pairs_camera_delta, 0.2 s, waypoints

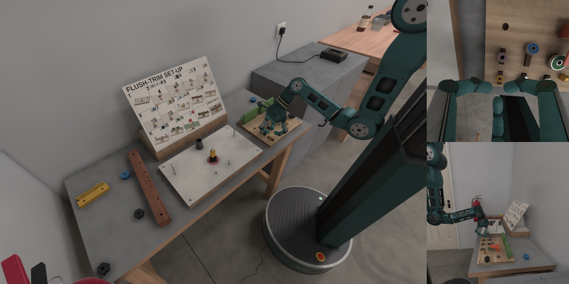R 281 -47 937, 4 69 72, 97 -21 14, 23, tips 0 -20 136, 17 10 137, -17 10 136. Base. Camera 709, -5 -69 -72

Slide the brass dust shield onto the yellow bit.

position x=+5 y=+4 z=+7 rotation rx=+0.1 ry=+0.2 rz=-0.1 grip=+1 thumb thumb_x=+0 thumb_y=+0 thumb_z=+0 index index_x=+0 index_y=+0 index_z=+0 middle middle_x=+0 middle_y=+0 middle_z=+0 | base forward=+0 left=+0 turn_left=+0.0
